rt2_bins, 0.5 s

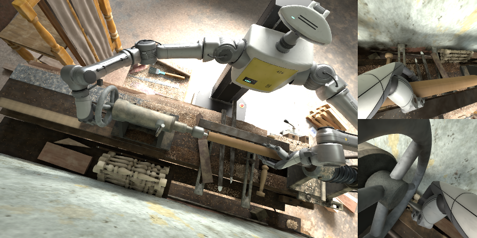R 564 -717 896, 4 28 -96, 98 17 9, 0, tips 17 41 132, 18 53 134, 7 49 67, -11 46 60. L 502 41 968, -47 -67 -57, -76 -1 64, 26, tips 15 -30 134, 25 -76 137, 6 -68 135, -11 -64 131. Camera 729 -383 1717, -33 2 -95, -25 96 11

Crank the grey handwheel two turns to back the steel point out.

0 130 128 211 128 128 128 255 128 128 128 128 127 128 128 128 128 128 128 128 127 128 128 128 128 128 227 128 130 128 128 126 128 128 127 128 128 128 128
